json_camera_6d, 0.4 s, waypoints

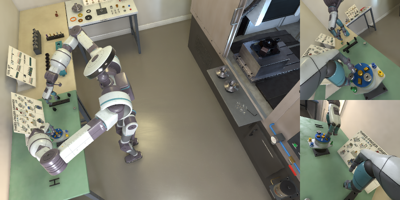R -869 8 1956, 5 53 85, -64 67 -38, 19, tips 22 30 153, 22 86 155, 9 54 92. L -827 277 1825, 3 54 84, 29 80 -53, 0, tips 4 -43 153, 40 -71 155, 9 -56 86. Base. Camera 1805, -5 -53 -84
{"right": {"position": [-0.869, 0.008, 1.956], "rotation": [0.767, 0.522, -0.374, -0.640, 0.669, -0.378], "gripper": 0.019, "thumb": [0.022, 0.030, 0.153], "index": [0.022, 0.086, 0.155], "middle": [0.009, 0.054, 0.092]}, "left": {"position": [-0.827, 0.277, 1.825], "rotation": [0.956, -0.262, 0.133, 0.292, 0.799, -0.526], "gripper": 0.000, "thumb": [0.004, -0.043, 0.153], "index": [0.040, -0.071, 0.155], "middle": [0.009, -0.056, 0.086]}, "base": [0.000, 0.000, 0.000]}

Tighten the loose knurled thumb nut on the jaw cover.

{"right": {"position": [-0.869, 0.008, 1.956], "rotation": [0.767, 0.522, -0.374, -0.640, 0.669, -0.379], "gripper": 0.019, "thumb": [0.022, 0.030, 0.153], "index": [0.022, 0.085, 0.155], "middle": [0.009, 0.054, 0.093]}, "left": {"position": [-0.827, 0.277, 1.825], "rotation": [0.956, -0.262, 0.133, 0.292, 0.799, -0.525], "gripper": 0.015, "thumb": [0.021, -0.033, 0.153], "index": [0.025, -0.081, 0.155], "middle": [0.009, -0.056, 0.087]}, "base": [0.000, 0.000, 0.000]}
